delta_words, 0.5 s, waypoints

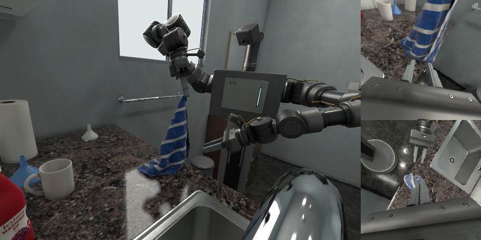R 29 91 649, 27 92 -29, 4 -31 -95, 2. L 124 285 592, -83 49 24, 28 1 96, 30. Camera 396, 2 29 96, 100 -7 0

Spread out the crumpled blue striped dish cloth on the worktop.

R right 0 close 2 L left 19 down 15 near 3 tipnear 1 cw 21 tipright 1 close 3
